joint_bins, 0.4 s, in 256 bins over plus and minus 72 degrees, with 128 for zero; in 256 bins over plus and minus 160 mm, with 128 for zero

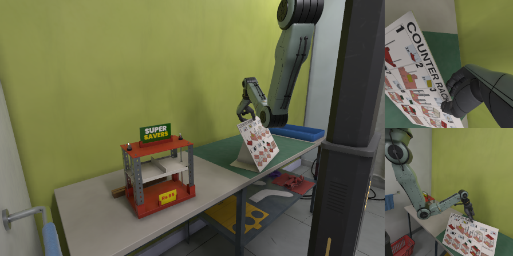R joints 40 12 108 -4 -91 -72, 460 -378 260, -24 -61 -75, 87 21 -45, 25, tips 19 34 149, 31 79 150, 8 78 150, -13 48 80. Torso joints 831. Base. Camera -204 792 528, 70 -67 -24, -70 -72 -2

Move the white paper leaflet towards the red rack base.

129 127 128 128 129 128 22 128 133 128 128 123 128 128 122 128 128 128 128 128 128 128 128
